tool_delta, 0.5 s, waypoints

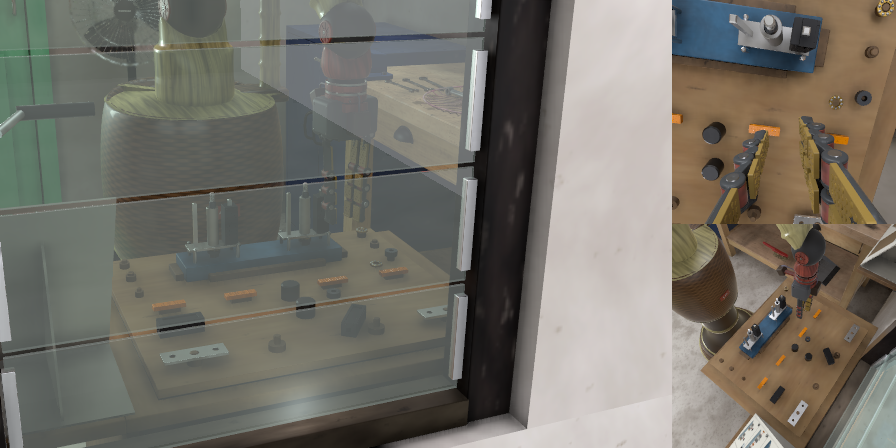R 21 462 1342, 0 100 -1, 84 0 55, 31. Base. Camera 596, 1 34 94, 100 -2 0

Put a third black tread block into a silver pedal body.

R441472528507478563500 B500500500
